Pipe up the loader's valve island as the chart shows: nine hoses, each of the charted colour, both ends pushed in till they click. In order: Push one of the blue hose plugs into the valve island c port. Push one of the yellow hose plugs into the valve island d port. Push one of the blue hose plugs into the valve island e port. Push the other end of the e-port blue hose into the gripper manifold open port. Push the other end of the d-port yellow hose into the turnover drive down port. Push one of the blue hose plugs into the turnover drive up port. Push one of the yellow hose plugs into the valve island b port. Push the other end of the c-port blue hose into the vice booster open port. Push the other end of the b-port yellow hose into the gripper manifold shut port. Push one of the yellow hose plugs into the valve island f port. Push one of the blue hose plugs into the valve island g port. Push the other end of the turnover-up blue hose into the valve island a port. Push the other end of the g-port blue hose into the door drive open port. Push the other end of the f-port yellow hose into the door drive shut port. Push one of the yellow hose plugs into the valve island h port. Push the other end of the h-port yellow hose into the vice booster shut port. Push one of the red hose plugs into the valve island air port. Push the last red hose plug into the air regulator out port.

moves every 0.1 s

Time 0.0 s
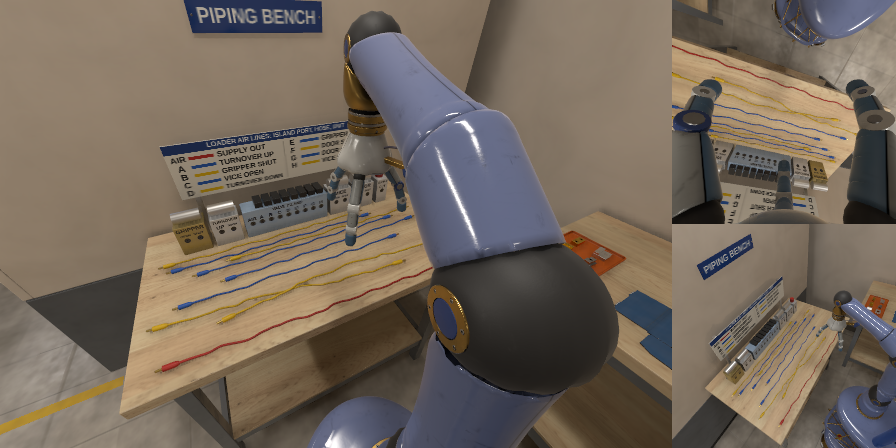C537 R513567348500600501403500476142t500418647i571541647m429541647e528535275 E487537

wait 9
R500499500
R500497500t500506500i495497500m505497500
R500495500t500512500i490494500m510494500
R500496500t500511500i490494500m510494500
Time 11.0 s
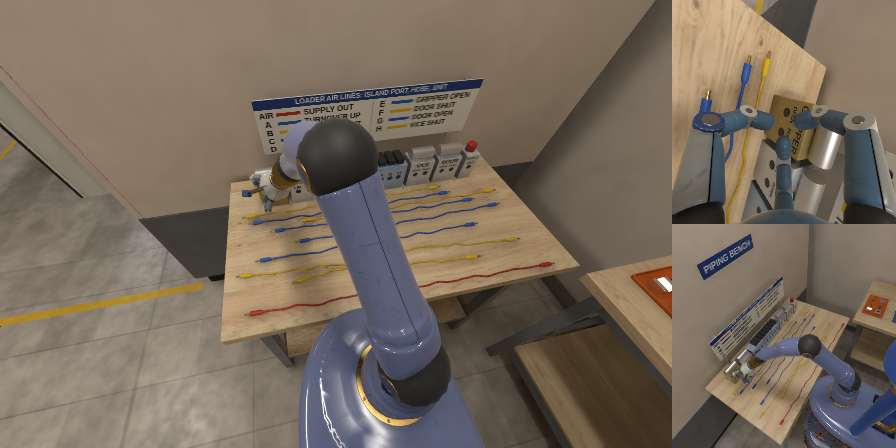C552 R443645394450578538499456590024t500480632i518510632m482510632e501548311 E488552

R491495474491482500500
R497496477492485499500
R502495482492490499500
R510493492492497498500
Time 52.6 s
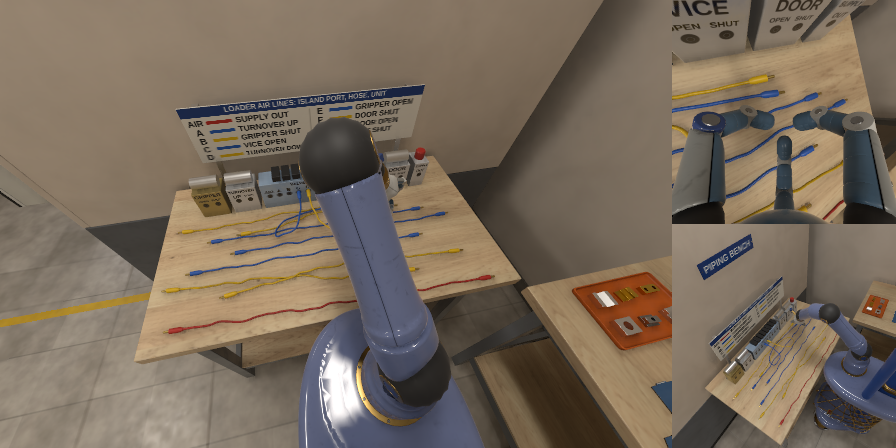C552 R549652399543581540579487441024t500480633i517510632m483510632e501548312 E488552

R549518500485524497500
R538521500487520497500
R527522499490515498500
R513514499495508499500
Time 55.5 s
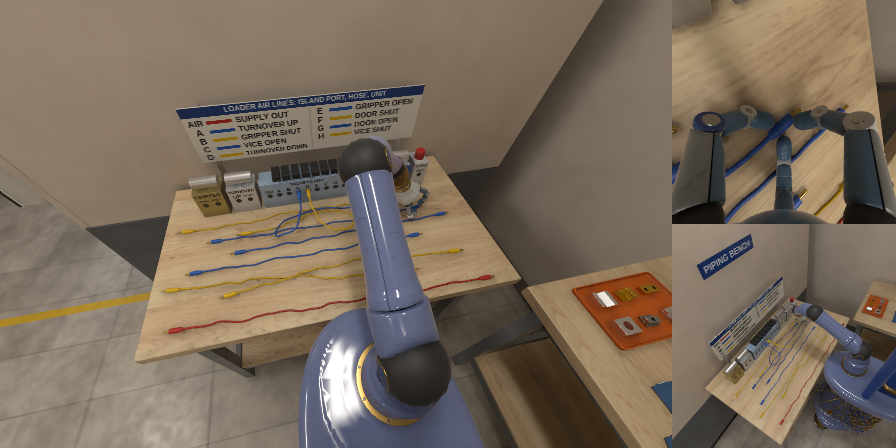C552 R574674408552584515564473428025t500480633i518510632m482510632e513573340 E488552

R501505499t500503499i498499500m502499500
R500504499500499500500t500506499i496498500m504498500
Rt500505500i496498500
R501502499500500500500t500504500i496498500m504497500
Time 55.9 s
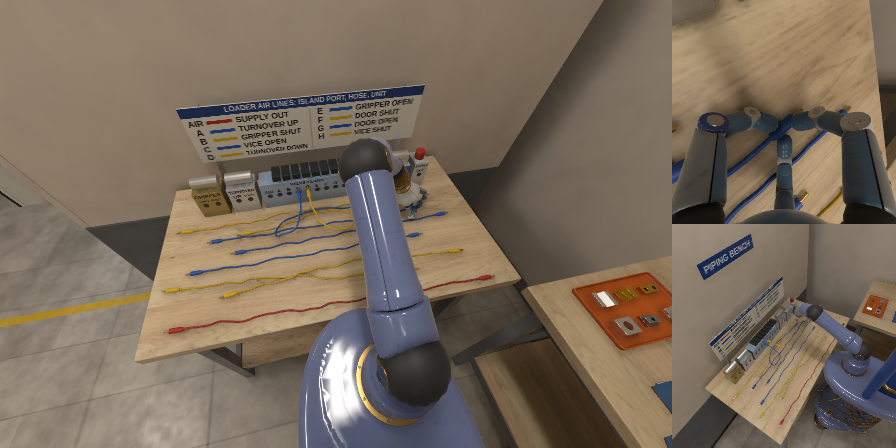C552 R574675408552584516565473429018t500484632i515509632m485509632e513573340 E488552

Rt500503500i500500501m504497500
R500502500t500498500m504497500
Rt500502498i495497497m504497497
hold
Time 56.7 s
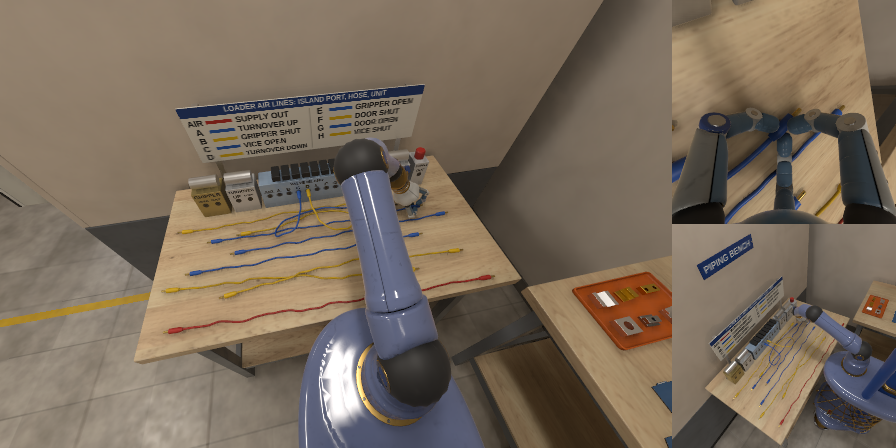C552 R574674408555582517564471429012t500485632i511507630m488508632e510573339 E488552

R499480499503500489500i499499500m505496497e470505493
R500487500502500492500t500505497i498498499m505495496e480504495
R500496500t500505497i497498499m506494495e492503499
Rt500506497i497498499m507493495
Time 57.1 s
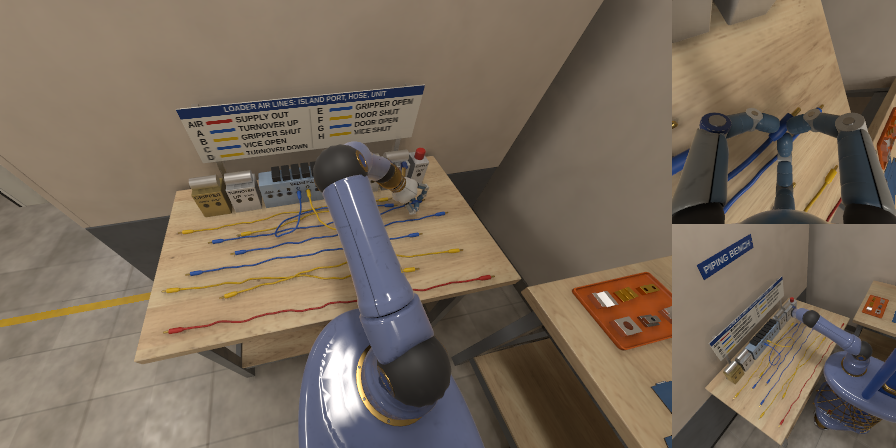C552 R574667408565573520560466428011t500486632i510506630m488508632e502575337 E488552

Rt500507496i497498499m508493494
R500495498501500499500i497498499
R499475491503498495500t500508495i497498499m509491492
R497454483505496490500t500508494i496498498
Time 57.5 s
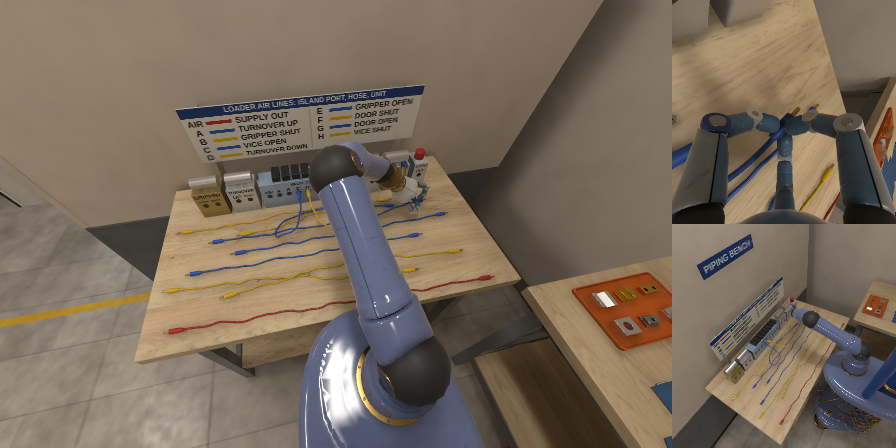C552 R574665407566572521560466427010t500486632i509505630m488508632e498573334 E488552

R491446479507492488500t500509494m510490491
R485446478508488488500t500510493m511490490e450489454
R478448478510485489500i496498499m512489489e446496447
R471451479512482491500t500511492m512488488e450501443
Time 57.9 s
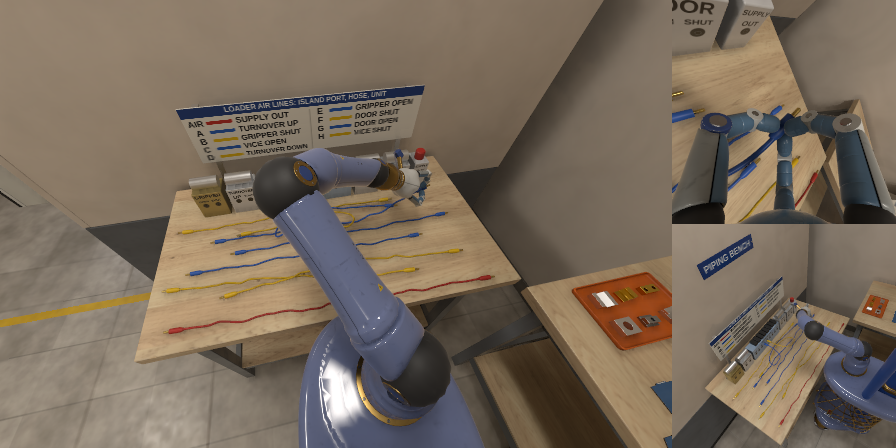C552 R568640398571556542566465434009t500486632i508505629m488508633e479566315 E488552

R464457480513479493500
R459463482514477494500t500512491i496497498m514487486
R456471485512475498500i495497498e479499446
R453477488510474501500t500513490m515486485e492492453
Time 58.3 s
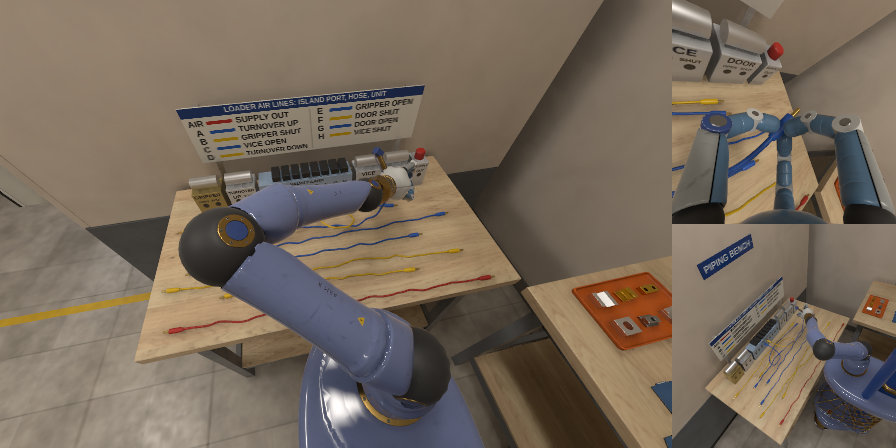C552 R550623391554540574584471454009t500486632i507504629m488508633e466565289 E488552

R451486491508473504500e502485462
R449492494506473506500t500514489i495497498m516485483e511480473
R448500497504472508500e518477487
R449506500501472509500t500515488m517484481e523476501
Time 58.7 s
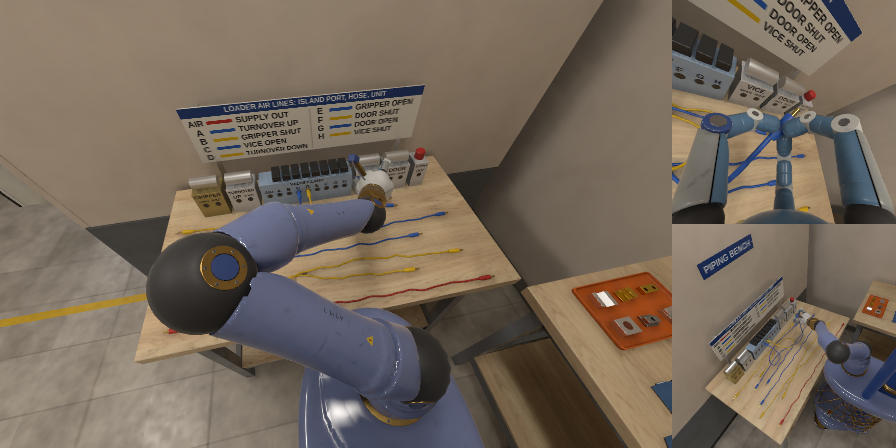C552 R527619388517536592598482489008t500486632i507504628m487508633e470557277 E488552

R449514505498472509500t500516487i495497498m518484480
R449522509495473510500e527482530
R452529513493475510500t499515487i496497499e522493541
R456535516491476509500i496497500e514505550
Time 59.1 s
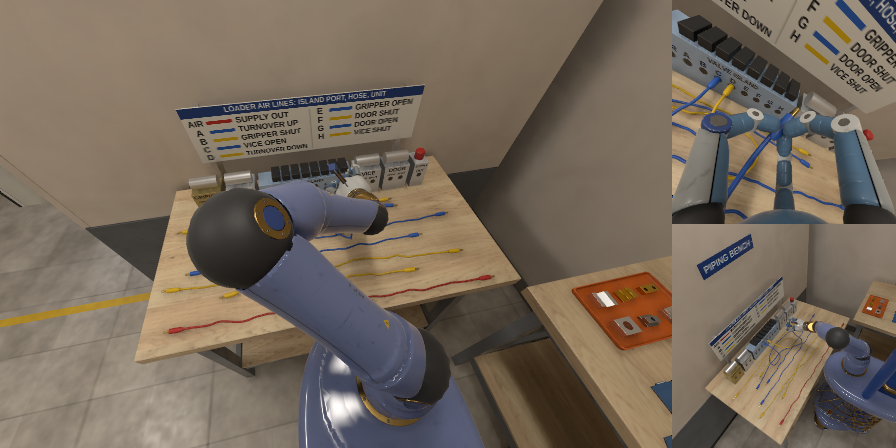C552 R504628391477541588596496527008t500486633i507504628m487508633e479551288 E488552

R463541519489479507500i497498500e507517553
R469546521487482506500i497498501m517483480e502527553
R476548523487486504500e500533550
R483548524489490502500i499499502m516484481e500536545
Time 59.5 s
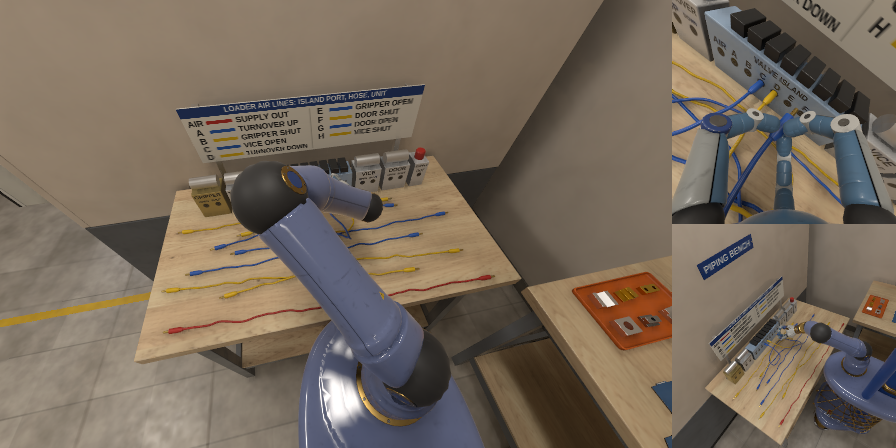C552 R490645399454550573587508549008t500486633i507504629m487507633e479561309 E488552

R489542520491494501500e500532534
R494532515493497500500t499514487i500499502e500524522
R498518508t499514488i501499503
Rt499514488i501500503
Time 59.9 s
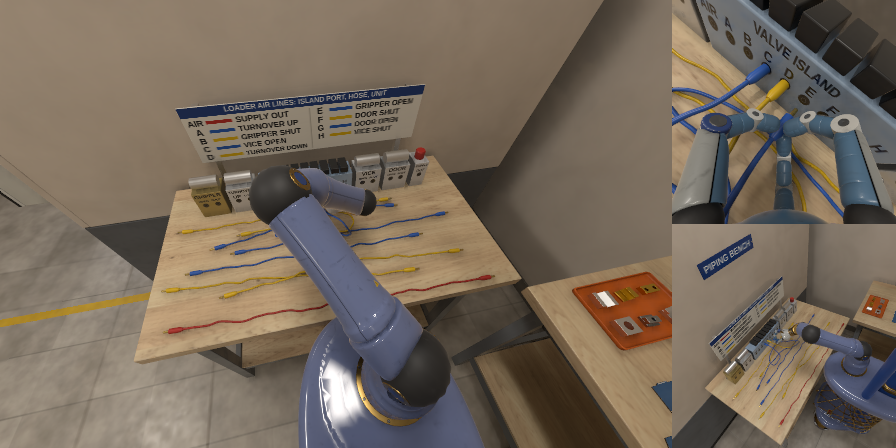C552 R486661406448558563583515554008t500486633i507504629m487507633e479572319 E488552

Rt499512489i502500503m514485484
Rt499510492i502501502m511488488
Rt499510492
Rm512487487
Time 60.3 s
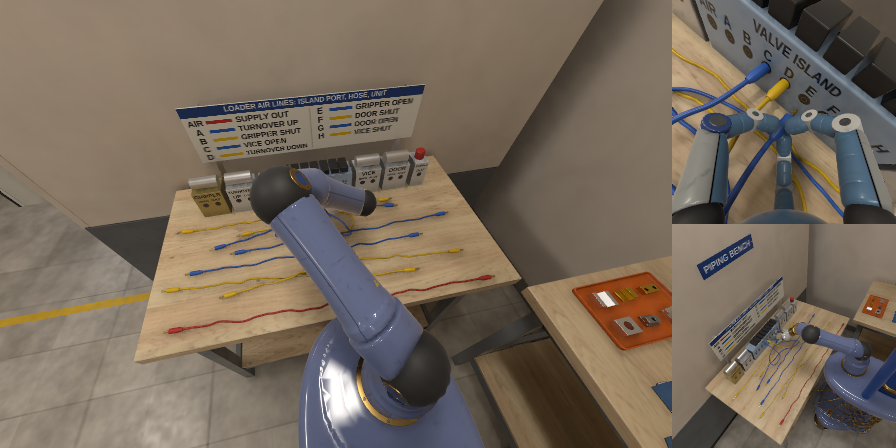C552 R486661406448558563583515554010t500486632i509505631m487507633e479572320 E488552

Rt499511490m512487486
hold
R500500501t499512490i499499500m513486486
R498499507i498499500m514486485
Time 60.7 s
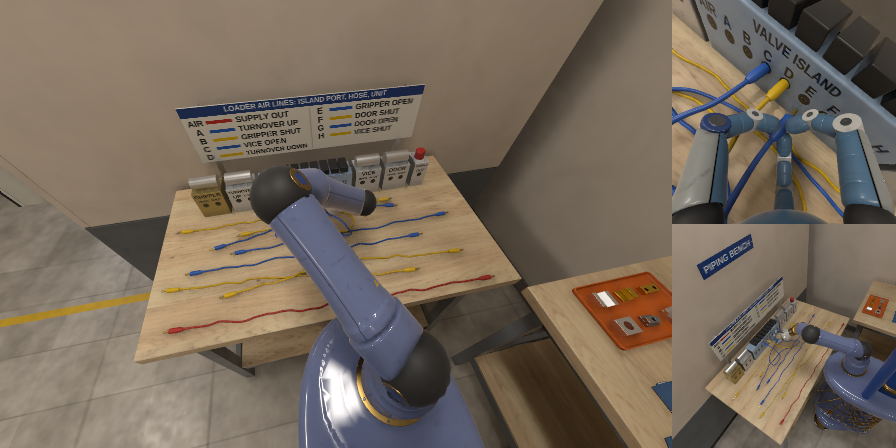C552 R486661407448558563583515554010t500486632i510505632m487508632e479572320 E488552

R496498512t499513489i498499499
R497499509m515485484
hold
hold
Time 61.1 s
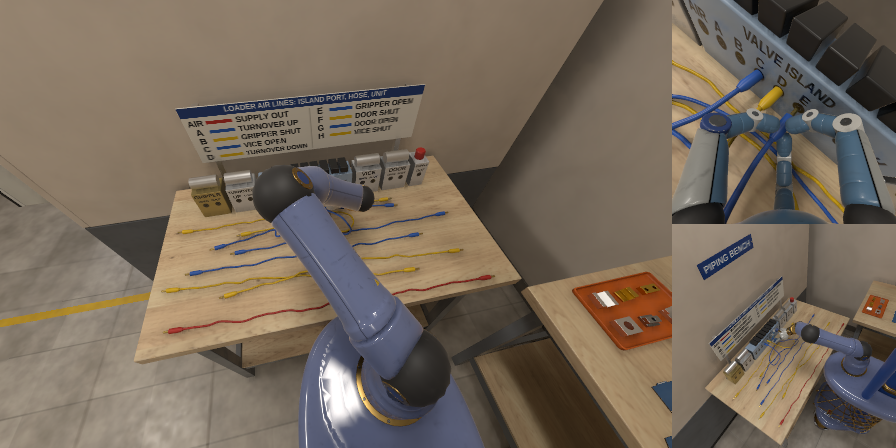C552 R485661410448558563583515554010t500486632i510505632m487508632e480572321 E488552

R500500500
R500500502
R500500504
R499500506
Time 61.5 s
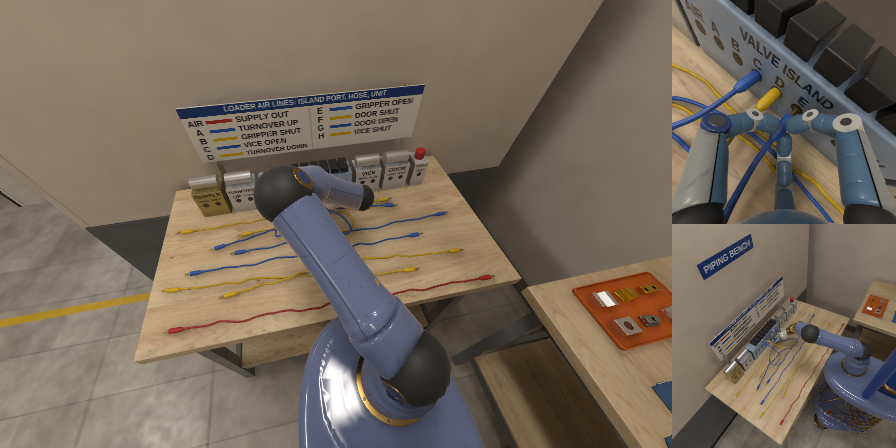C552 R485661411448558563583515554010t500486632i510505632m487508632e480573321 E488552

hold
hold
hold
R499501501509507502500e487509495
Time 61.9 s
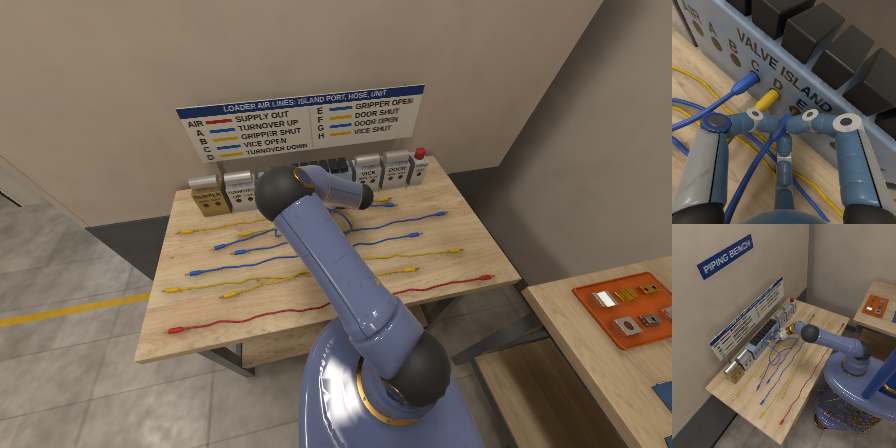C552 R484661412449556565583514553010t500486632i509505632m487508632e480573322 E488552

R498501501519513504500
R498501501524515505500t499515488i496498498m517484481e473527490
R501500501522514504500t499516487i494496497m519483479
R501499503510507502500t500516490i484490484m522488482
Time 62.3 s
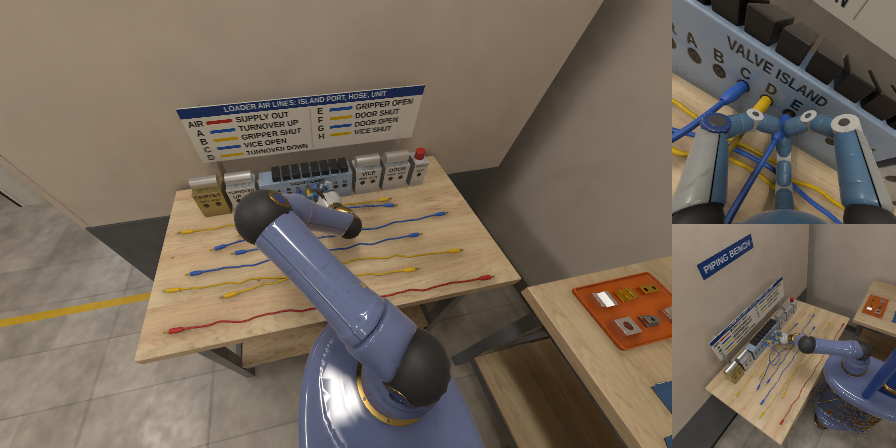C552 R484661413461532586592507539009t500487631i508504631m487507632e470583318 E488552

R500499505499499500500i484491484
R500499507t500515491i486492487m521488484
R499500509499499500500t500517488i486492487m523487481e500503502
R498500510m523487480
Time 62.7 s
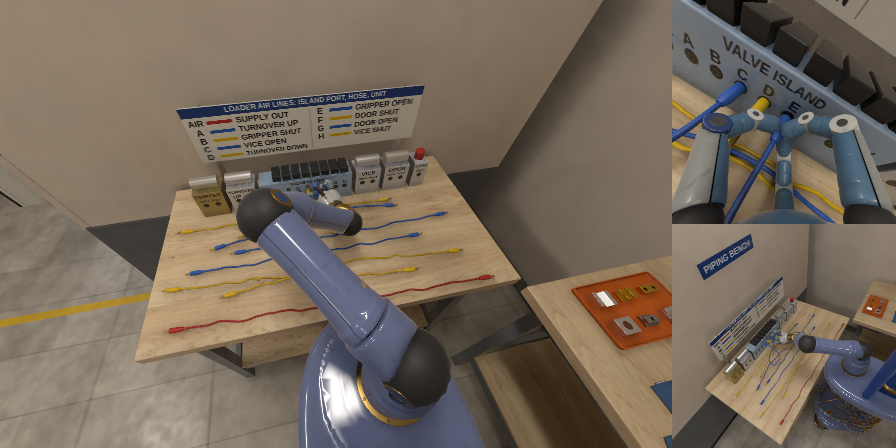C552 R484661414459534584591507541007t500487633i505503627m487508633e471583319 E488552

R498500511500500500500i487493489
R498500510i488493491
hold
R500500501
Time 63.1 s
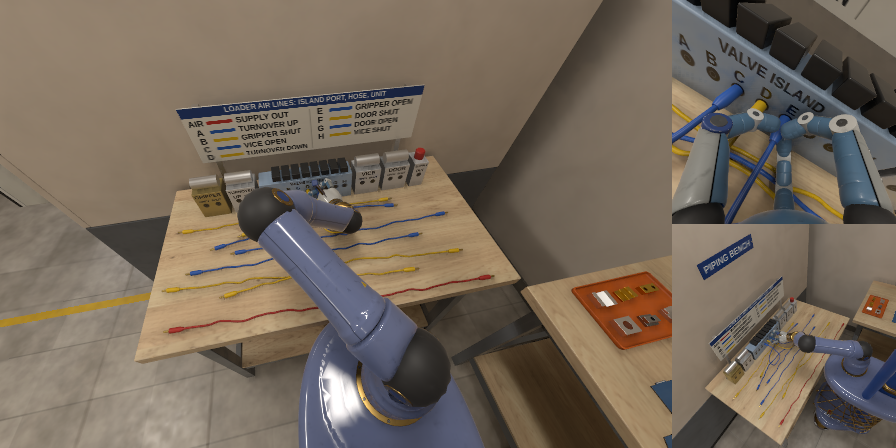C552 R484661416458535584591507542007t500487633i505503626m487508633e471583319 E488552

R501500496
R501501496
Ri487492489
R501500497
hold
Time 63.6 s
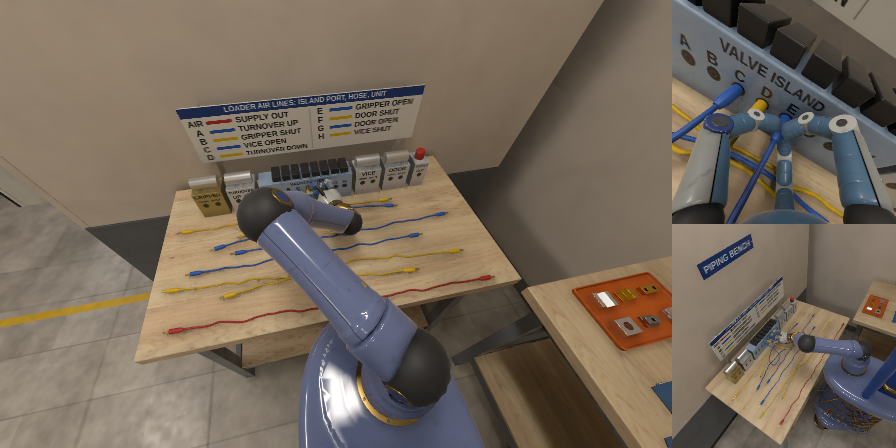C552 R484661414459534585591507541006t500487634i505503628m487508634e471582318 E488552

Rt500513490i490494492m518489485
Rt500505497i496498498m507496496
R501500496t500499500i501500500m499500500
R502499494t500499500i501501500m499500500
R504497491t500498500i502501500m498501500
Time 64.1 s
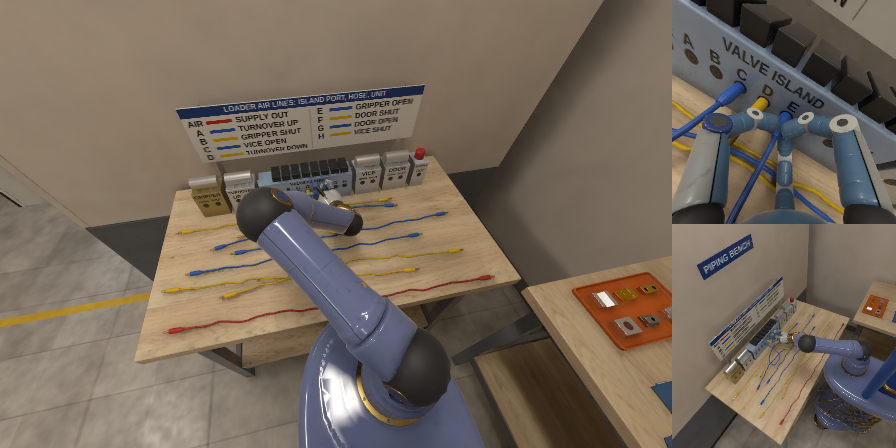C552 R484661413459534585591507541009t500486634i505503628m486509635e471582318 E488552

R508492489t500498499i503502500m498501499
R508485488500498499500t500494499i506504501m495502499e502488494
R498475484501490495500i508505503m496501499e502482488
R483468480502481491500i508504504m498500499e503477484
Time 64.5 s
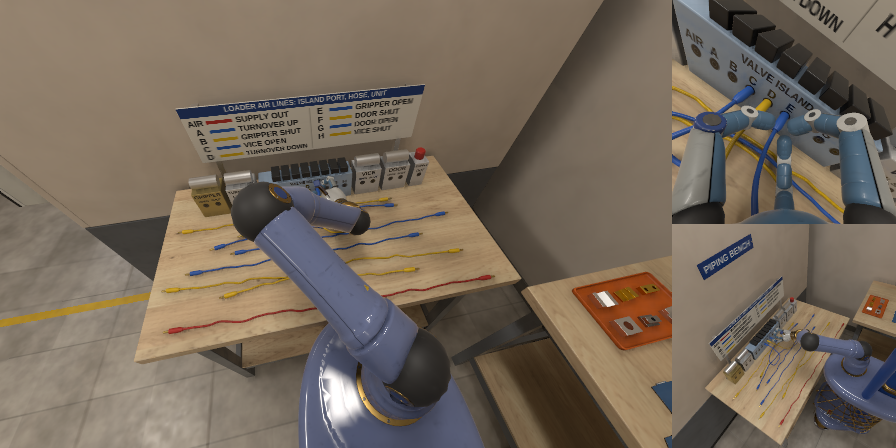C552 R485652406453536581587502550020t500480633i512507630m482510633e472576315 E488552

R468473478503474488500t500499499i506503503e501481484
R458481478504469486500i504502502e497490487
R452489479505466485500e494497489
R450495480505466484500e493502491
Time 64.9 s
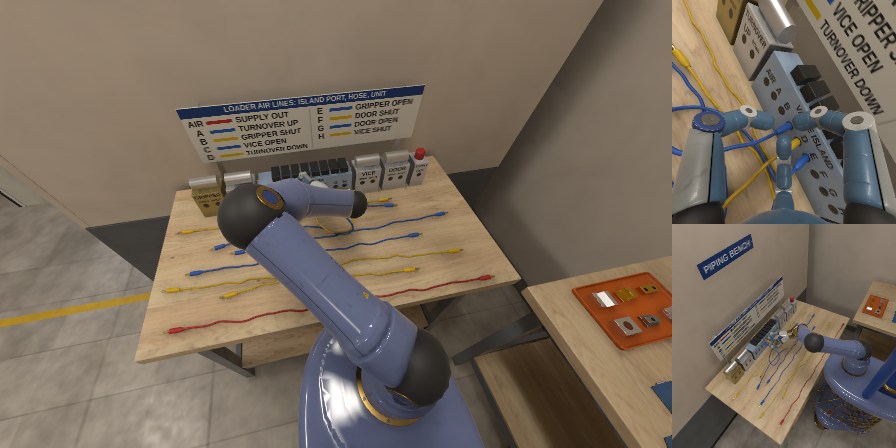C552 R466645396430544556554482582024t500480632i517510632m482510633e470571308 E488552

R449499481504466484500e491506492
R448502481504466484500e489510493
R447505481504466484500e488513494
R447507481504466485500e489515496
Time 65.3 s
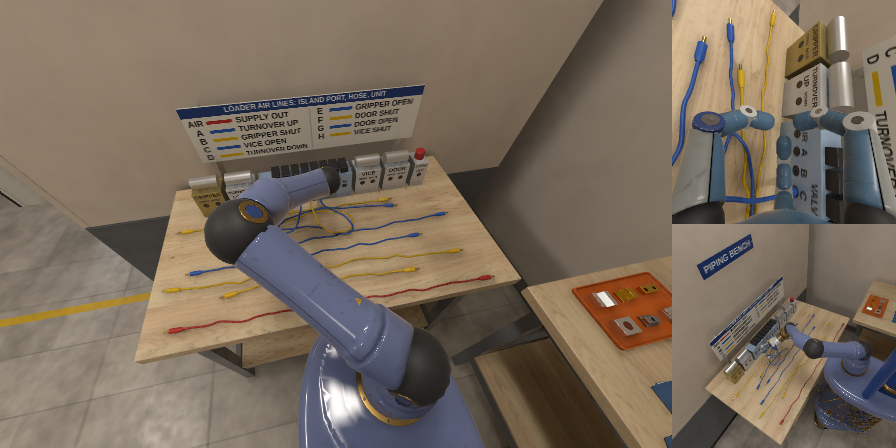C552 R445647388423558526509469595024t500480632i517510632m482510633e466575304 E488552

R449510482504467485500e489519499
R450512482504467484500e489523502
R453515484505468485500e491525506
R457519486504469486500e494528511
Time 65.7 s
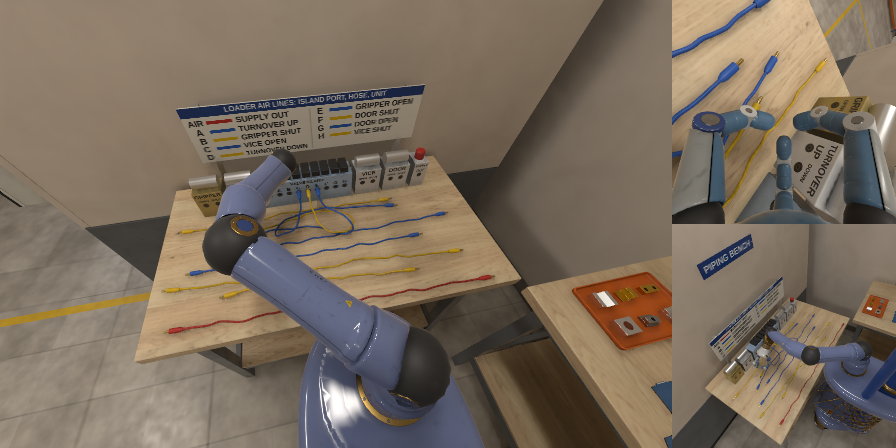C552 R422654378437577490449469580024t500480632i517510632m482510633e461584305 E488552

R468521489503475489500e496527512
R478521492503482492500
R490512496502490496500
R497503499
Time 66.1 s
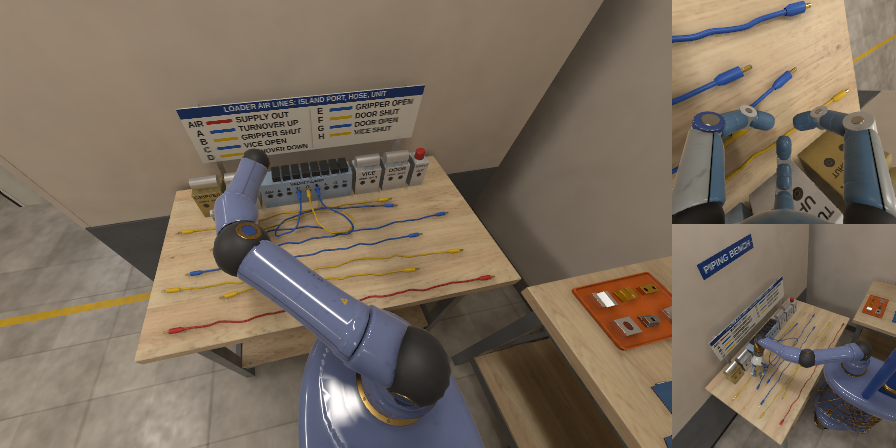C552 R414661375450584480428473565024t500480632i517510632m482510633e460594309 E488552

hold
hold
R500500500
hold
R493502493
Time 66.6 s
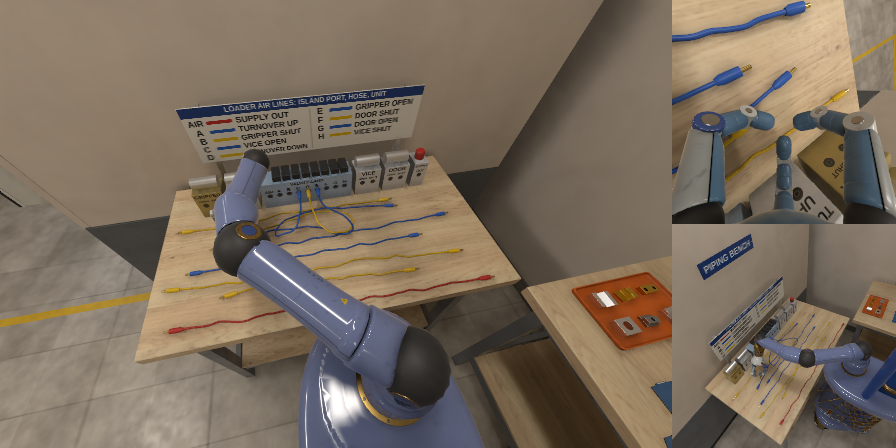C552 R414661375450584480429473565024t500480632i517510632m482510633e460594309 E488552

R480507481500498500500
R472513474500497500500
R471520474500497501500
R478524479500498501500
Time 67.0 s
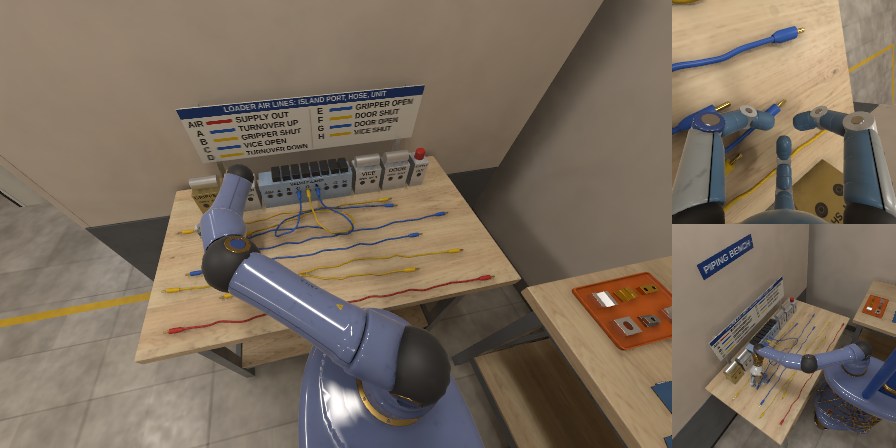C552 R402668364450584478427473562024t500480632i517510632m482510633e456596303 E488552

R487525487500499500500
R492519495e496516499
R495509504e500512505
R496502509
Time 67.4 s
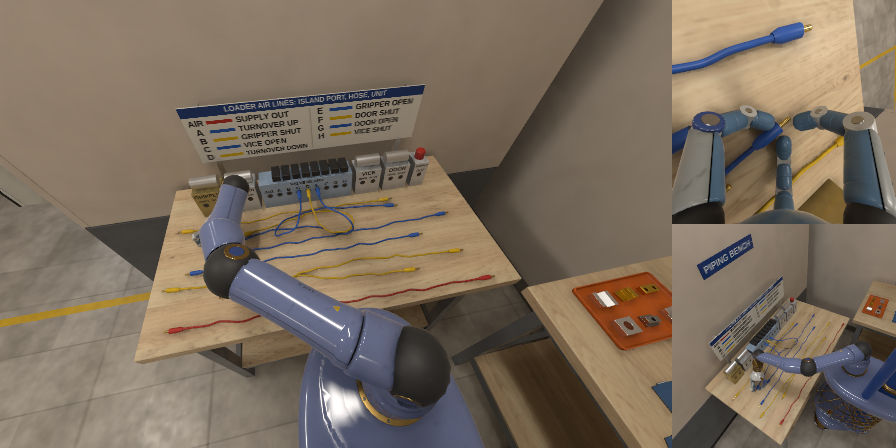C552 R399675364450584477426473562024t500480632i517510632m482510633e455601303 E488552

R497500510
R502499509500503500500
R510498507500509500500
R513498504500510500500
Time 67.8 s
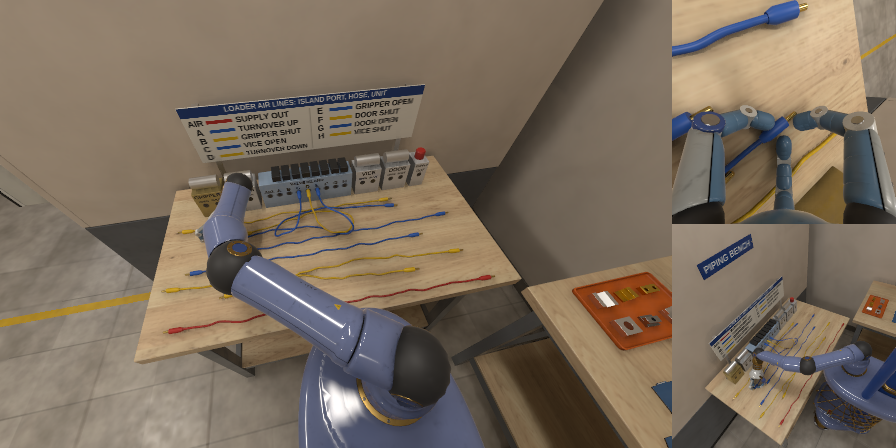C552 R401674367449584481431473568024t500480632i517510632m483510633e456601304 E488552

R508499501
R502500500500501500500
hold
hold
hold
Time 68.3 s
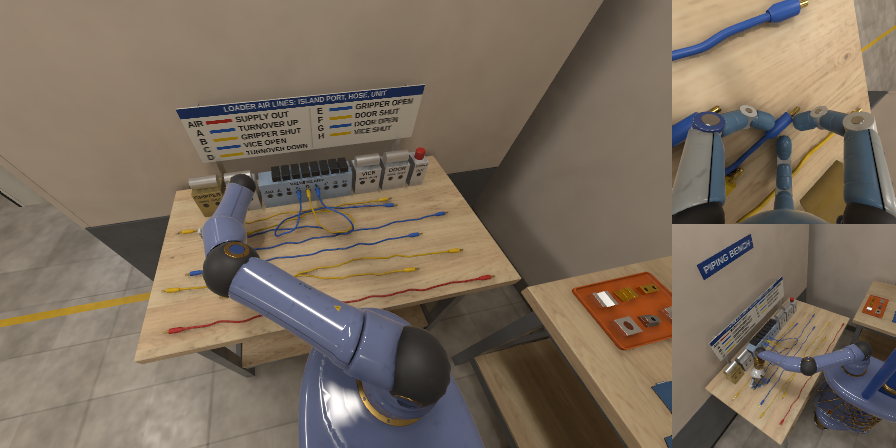C552 R402674367448584482433473569024t500480632i517510632m483510633e455600303 E488552

R501503499
R502505498500501500500t500503500i498499500m503499500
Rt500505500i496498500m504497500
Rt500505500
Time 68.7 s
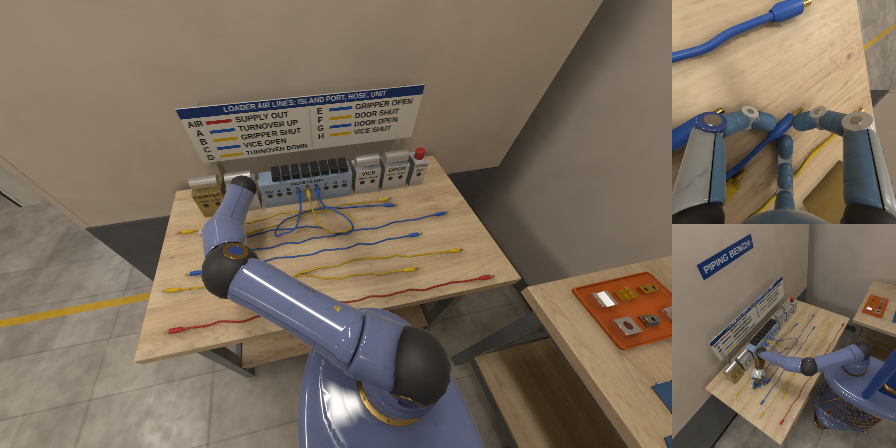C552 R402675367448584483434473570020t500483632i515509632m485510633e455600302 E488552

Rt500504500i496498500m504496500
Rt500501500i500500501m504496500
Rt500499500i500499500m500499500
R500501500500500501500t500502498i495497497m503497497
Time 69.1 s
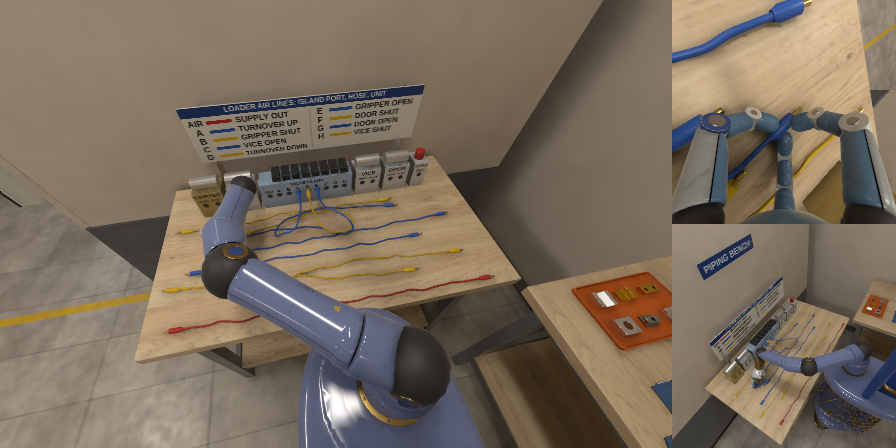C552 R402675367448584483434473570015t500484633i514508632m488508633e455600302 E488552

R500496500499500504500t500503498
R501490500498500507500t500504498
R501482500497500510500t500504498i498499500m504497497
R501479500496500511500m505496496
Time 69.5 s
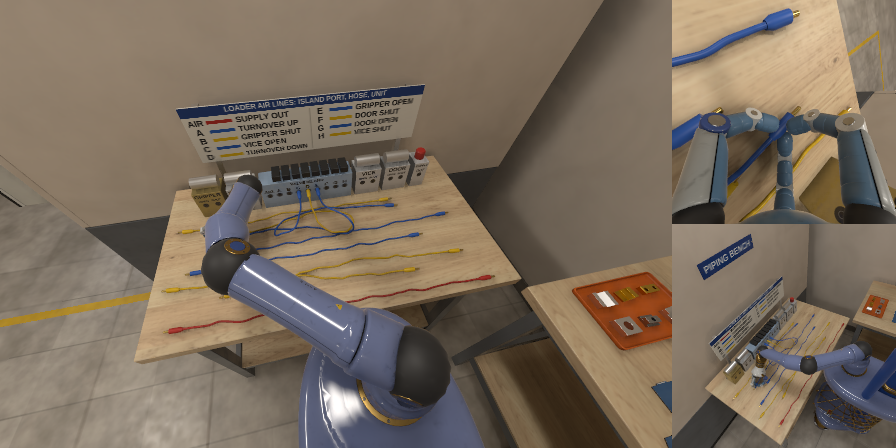C552 R402671367440578481437468571011t500485632i510506630m488508632e456597303 E488552

R501486501497500508500t500505497i498499500m506495496
R501495501t500506497m506494495
Ri497498498m507493494
hold
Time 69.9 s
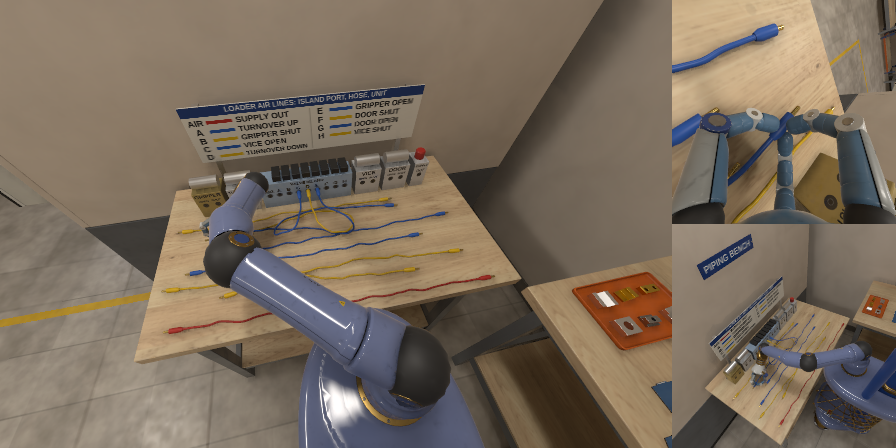C552 R402667367435573479439466571011t500486632i510506631m489508632e457595304 E488552

R501498496500500501500t500507495i496498498m508492493
R505488478497502507500e496485481
R510477458495505513500t500508494m509491491e496469467
R510470451494511517500e500460461
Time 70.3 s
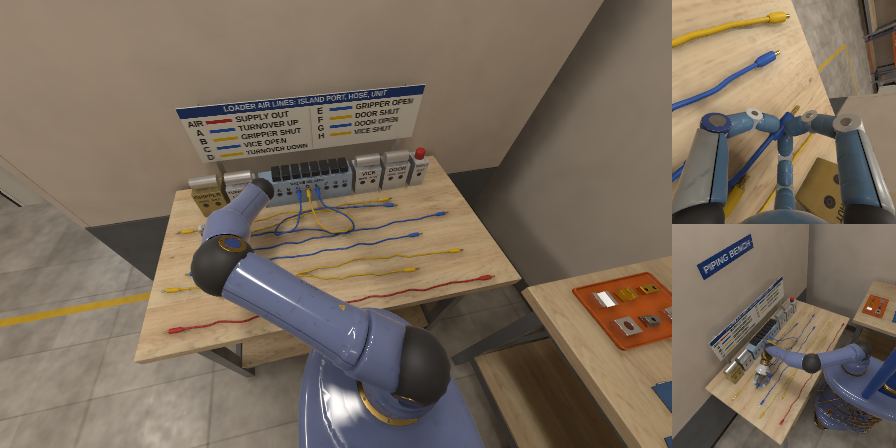C552 R404664360429567479443463574009t500486632i508505629m489508632e456588296 E488552

R509469453492516519500t500509494i496498499m511489490e505458461
R507470460492518518500t500510493m511489489e509462465
R504472468493520517500i496498498m512488488e512466467
R501475477495523515500t500511492i495497498e513471467
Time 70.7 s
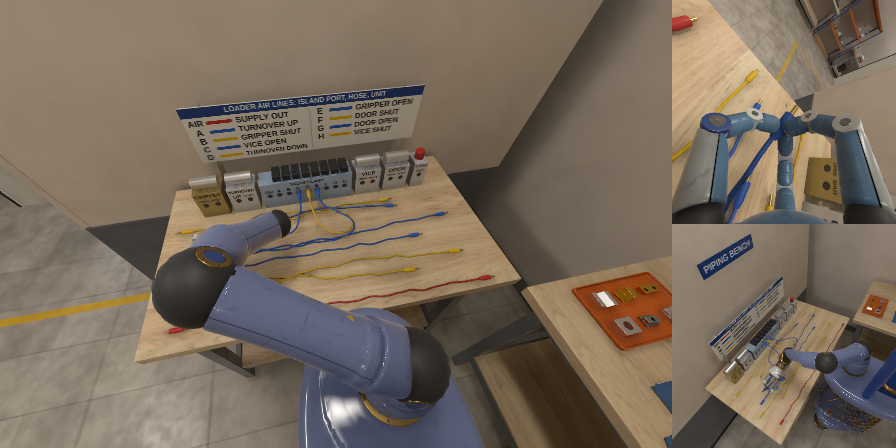C552 R406648341408540497480460589009t500486632i508504629m489508632e460571281 E488552

R499477484495525512500t500512491m513487487e513474465
R497480493495526509500i495497498m513486486e514477465
R495484500496527506500e514481465
R492488507495528504500t500513489i494497497m514485484e512487467
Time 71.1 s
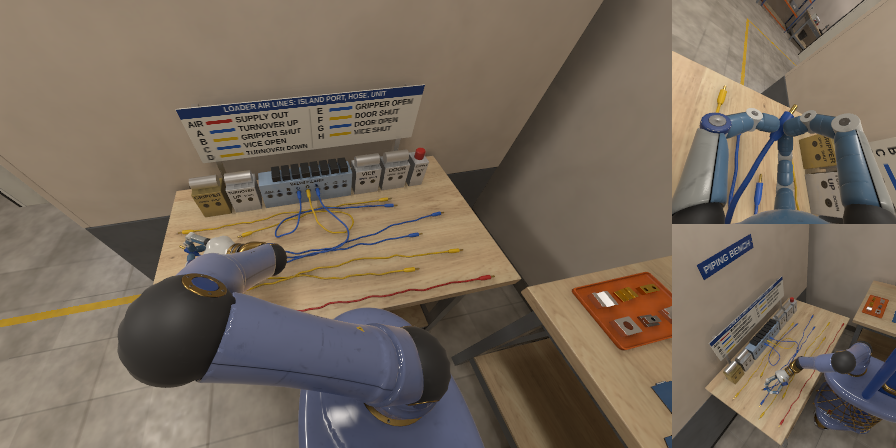C552 R405640338408528526516466593008t500486632i508504629m489508632e466561266 E488552

R490492514494528503500e508494471
R488498522493528501500t500514489i493497497m515484483e502503476
R487503528492528500500t500515488m516484482e495510482
R486510536490527500500e486518492
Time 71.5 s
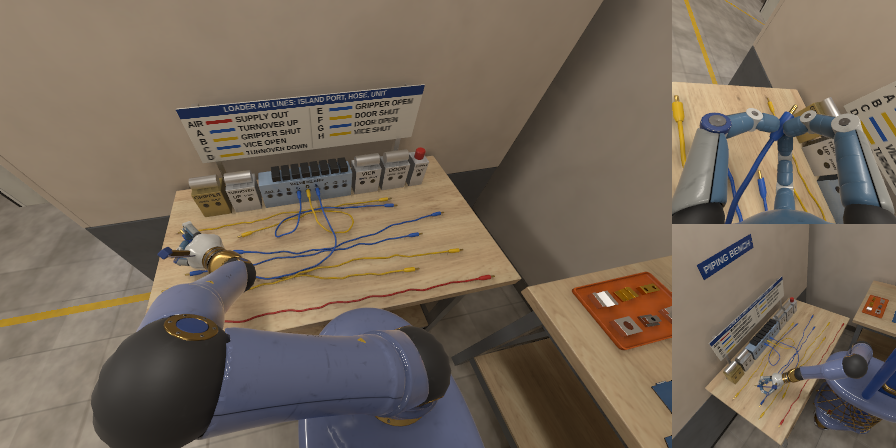C552 R401637346424529558553476581008t500486632i507504629m489508632e467561256 E488552

R485517543488526499500t500516487i493496497m517483480e479527502
R484524547487524499500
R485528548487520499500i494497498
R486532549487515499500i494497499m516483481
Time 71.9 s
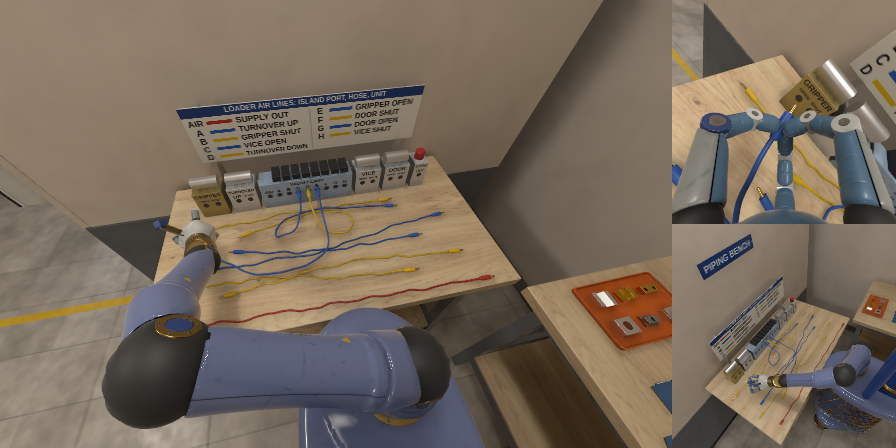C552 R395648368452544576581490558008t500486633i507504628m489508633e457574263 E488552

R489532546489511499500i495498500
R492528538491506499500i496498500m515483481
R494521528493502499500t500515487
R497511516i497499501
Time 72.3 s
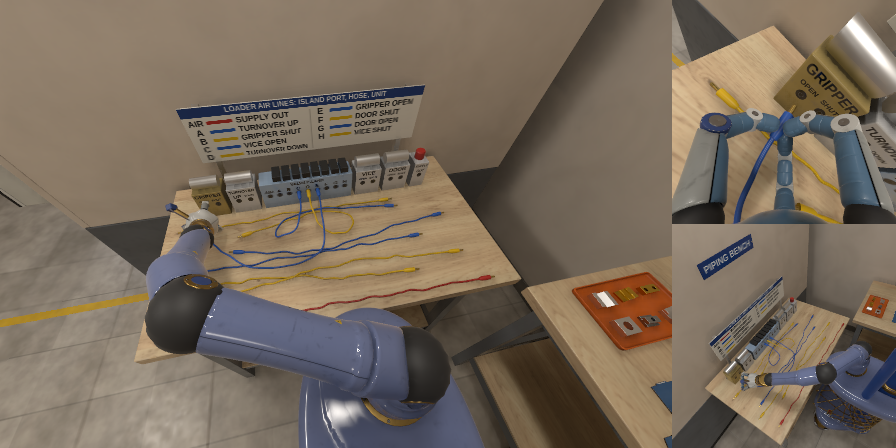C552 R391661384461556573587496549008t500486633i507504629m489508633e453583279 E488552

hold
Rt500513488i500501503m513483483
Rt499511490i502501503m510486487
hold
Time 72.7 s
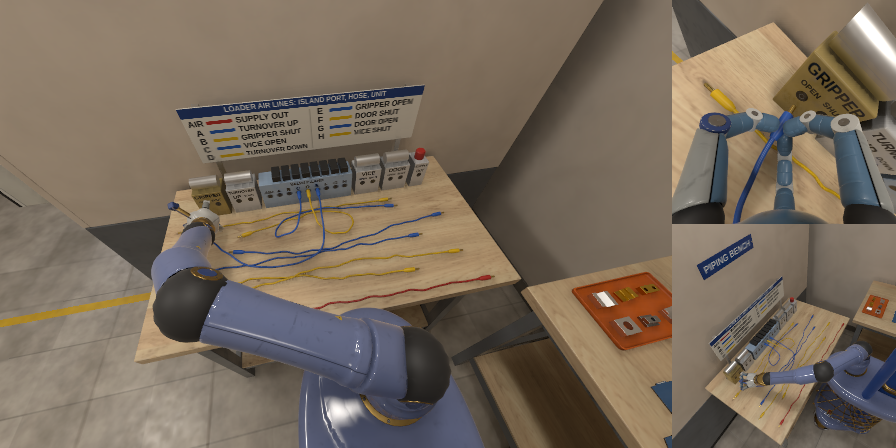C552 R391662385461556573587496550008t500485632i507504629m489508633e453584281 E488552

R500499501t499513489m512486486
Ri500500502
Rm512485485
R500500501
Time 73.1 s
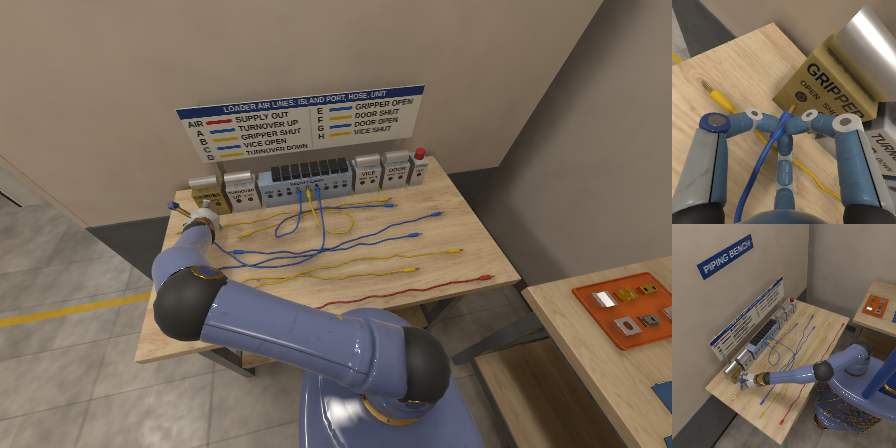C552 R391662385461556573587496550010t500486632i509505631m489508632e453584282 E488552

R499500504497502500500
R497500507495504499500
R496499508494505498500
R497498508494505499500
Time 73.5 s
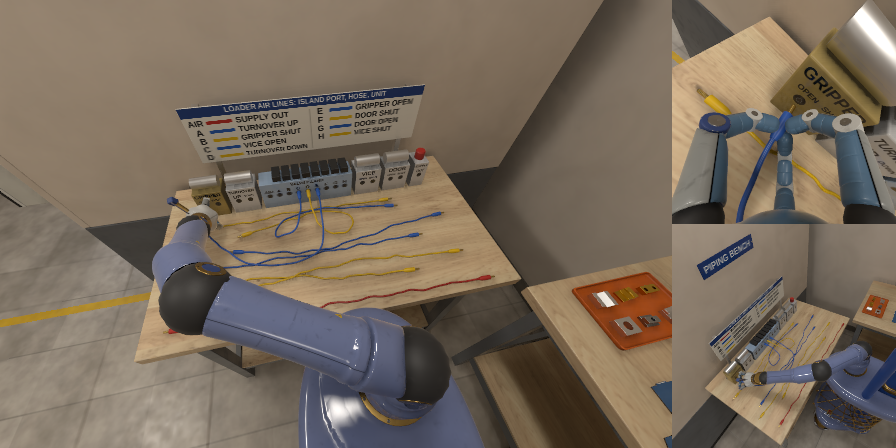C552 R390662388465561571589497546010t500486632i509505632m489508632e453586284 E488552

R499499505496503500500
Rt499513489
Rt499513489
Rt499513489
hold
R500500501
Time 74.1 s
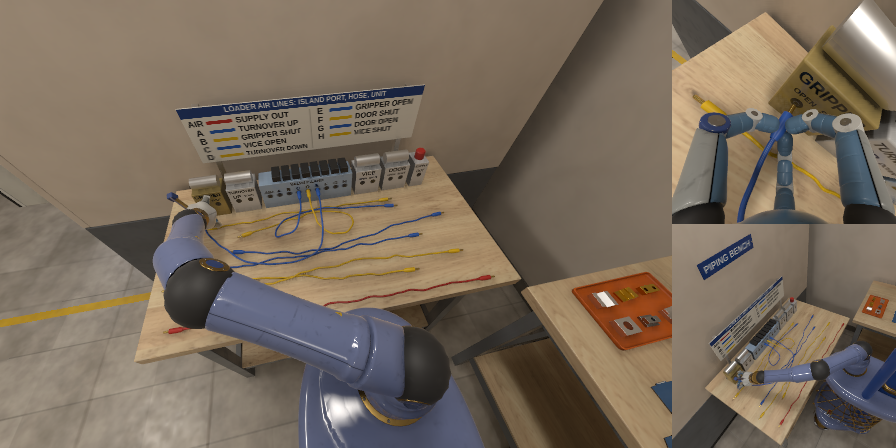C552 R390662389467564570590499543010t500486632i509505632m489508632e453586286 E488552

R500499503
R499499506
R499500507
hold
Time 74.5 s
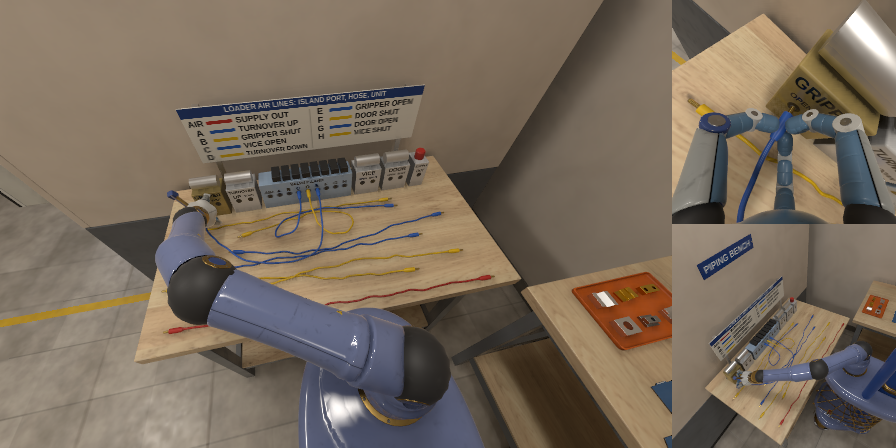C552 R389661391467564570590499543010t500485632i509505631m489508632e453587288 E488552

Rt499514488i498498500m513484484
Rt499516487i496497499m515483482
Rt499515488i498498500m513484484
R500500501502501500500t499516487i495497498m516483481
R500501502510505500500t499517485i493496496m517482478
